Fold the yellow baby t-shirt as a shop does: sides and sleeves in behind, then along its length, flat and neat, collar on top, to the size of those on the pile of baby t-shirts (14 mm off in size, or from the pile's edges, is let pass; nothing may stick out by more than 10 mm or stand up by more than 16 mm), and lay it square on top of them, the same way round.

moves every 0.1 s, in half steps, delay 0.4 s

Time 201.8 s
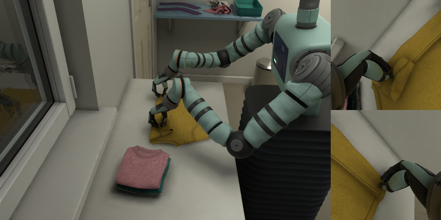C535 R495680535506600500401506508008t512529604i518550605m503550605e574652578 L495679478506600500599494492008t512471604i518450606m503451605e563657423

R516498497501500506500 L529500501499500504500
R516498497e508502509 L529498501499500504500
R514498498501500504500 L528498499501500504500
R514498500501500504500 L528500499501500504500
R514498500501500506500 L526500499501500504500
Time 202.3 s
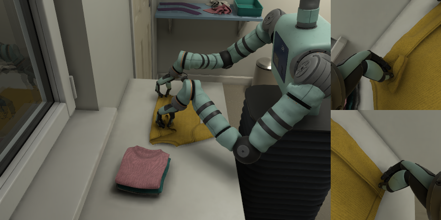C535 R499680535501600500400501508008t512529604i518550605m503550605e578654580 L502679478501600500600499492008t512471604i518450606m503451605e569661421

R514498500 L528500499501500504500
R516498499501500504500 L528498499501500504500
R516498497499500504500 L528498499501500504500e514504489
R514498498499500504500 L526500499499500506500
R514500500501500506500 L526500499
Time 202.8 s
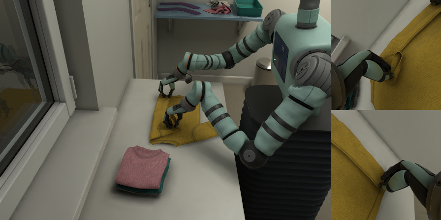C535 R502680535497600501400497508008t512529604i518550605m503550605e581655582 L509680478497600501600503492008t512471604i518450606m503451605e575664419

R516498497 L526500499501500504500
R516496497501500504500t500498500i500502500m500502500 L529498501501500504500t500502500i500498500m500498501
R516490499501500504500 L528490497501500504500
R520478499501500504500t500497500i500502500m500503500 L528478495501500504500t500503500i500498500m500497500
R530464499501500504500t500496500i500504500m500504500 L531466493t500504500i500496500m500496500
